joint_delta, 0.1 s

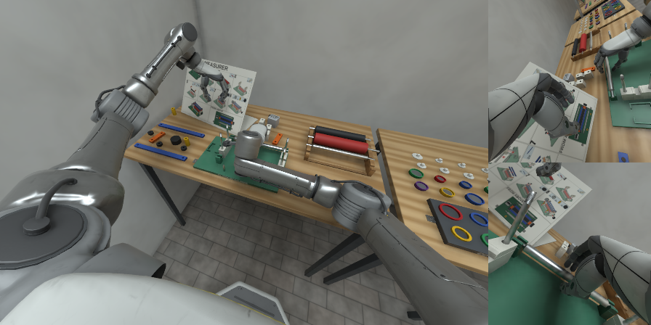R joints 63 3 -73 80 -1 -84 86, 689 181 50, 40 0 -91, 91 4 40, 33, tips 14 25 134, 25 74 135, 7 75 136, -11 75 131. L joints 63 54 -26 63 91 -88 -44, 759 403 183, 0 0 -100, -50 87 0, 40, tips 14 -23 134, 25 -79 135, 6 -79 135, -12 -79 131. Torso joints 692. Base. Camera 131 31 540, 63 24 -73, 35 -94 0

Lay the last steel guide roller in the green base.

R509505500510510492500499t500500500i500500500m500500500r500500500 L499500500501500500500499t500500500i500500500m500500500r500500500 B500500500
